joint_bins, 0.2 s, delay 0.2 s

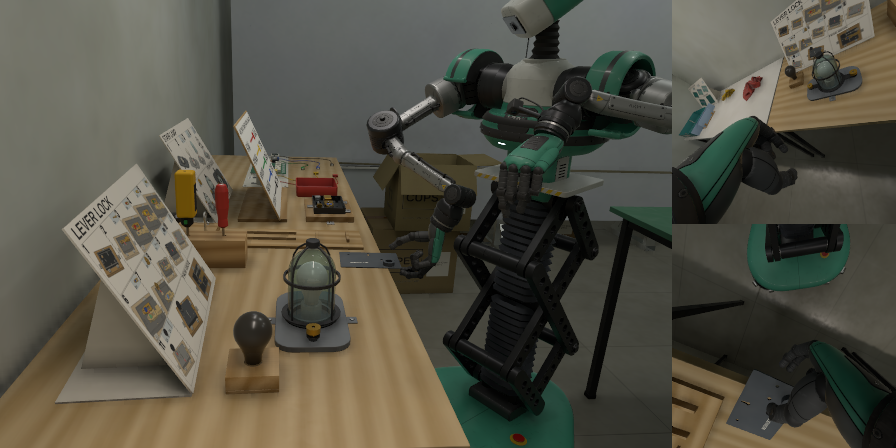R joints 67 20 -104 100 42 -94 -43, 387 -90 8, 61 -66 -44, -32 30 -90, 57, tips 15 11 124, 23 82 125, 6 83 125, -10 40 66, -21 40 59. L joints 58 75 -50 127 58 -75 50, 460 258 240, 0 0 -100, -100 0 0, 15, tips 15 -26 125, 15 -68 126, 6 -43 74, -10 -40 66, -21 -39 59. Torso joints 308. Base. Camera 1264 777 488, -58 -75 -31, -80 60 4

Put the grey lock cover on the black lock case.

127 140 145 131 148 140 122 150 128 128 128 128 128 128 128 128 128 128 128 128 128 128 128 128 129 128 128 128 129 128 41 128 128 128 128 128 128 128 128 128 128 128 128 128 128 128 128 128 128 128
